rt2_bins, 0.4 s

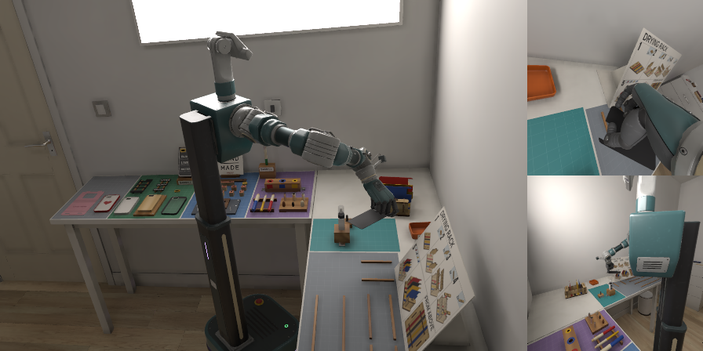R 325 -525 162, -3 -1 -100, -1 -100 1, 20, tips 17 22 107, 18 69 108, 6 44 64, -10 43 57, -22 42 52. Base. Camera -796 -1478 1115, 49 74 -46, 80 -59 -11

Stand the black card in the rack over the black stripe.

0 191 171 127 130 129 161 242 128 128 128 128 128 128 128 128 128 128 128 128 128 128 128 128 128 128
